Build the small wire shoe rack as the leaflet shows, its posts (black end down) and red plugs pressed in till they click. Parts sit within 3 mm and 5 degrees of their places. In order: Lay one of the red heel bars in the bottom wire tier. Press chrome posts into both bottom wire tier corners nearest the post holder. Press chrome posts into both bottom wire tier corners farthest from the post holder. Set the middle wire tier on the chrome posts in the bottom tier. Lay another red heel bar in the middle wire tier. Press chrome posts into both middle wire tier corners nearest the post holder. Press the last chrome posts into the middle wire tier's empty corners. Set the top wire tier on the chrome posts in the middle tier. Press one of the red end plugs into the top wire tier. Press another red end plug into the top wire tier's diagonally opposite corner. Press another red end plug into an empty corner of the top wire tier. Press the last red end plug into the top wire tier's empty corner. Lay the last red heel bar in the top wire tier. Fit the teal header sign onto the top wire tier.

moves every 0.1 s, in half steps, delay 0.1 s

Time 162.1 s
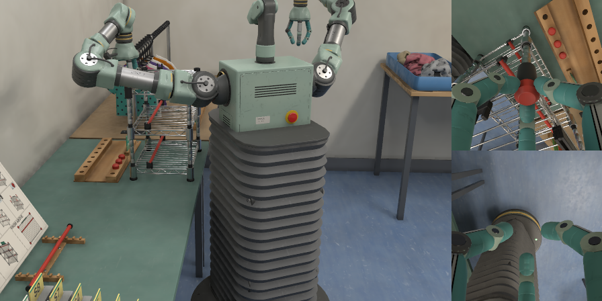C520 R582595855500600500582500443036t500474647i522513647m477513647e618557798 L415614736501600503400501504019t500517645i515492644m483491644e396588675

L499510497t500488494i485508492m515509492
L499508497t500501500i500500501m500500501
L499506497t500502500i501499500m499499500
Lt500502500i502499500m498499500
Lt500502500m498499500
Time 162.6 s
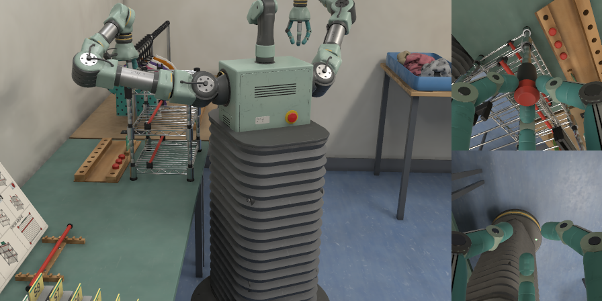C520 R582595855500600500582500443036t500474647i522513647m477513647e618557798 L415614736502600502400502504025t500520645i517491645m481490645e396588675

Lt500502500m499499500
Lt500501500
hold
hold
L501478498
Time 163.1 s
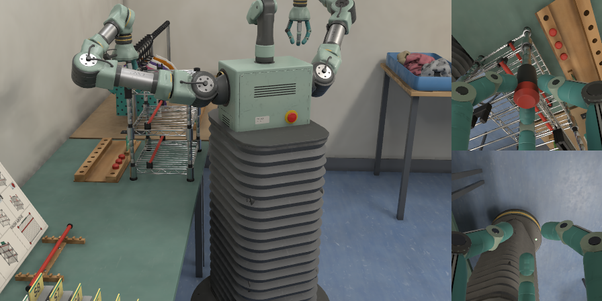C520 R582595855500600500582500443036t500474647i522513647m477513647e618557798 L415615736502600502400502504027t500522645i518490645m480489645e396588675

L501456498
L503424499
L497408501
L473424517t500502501i503498501m499499501
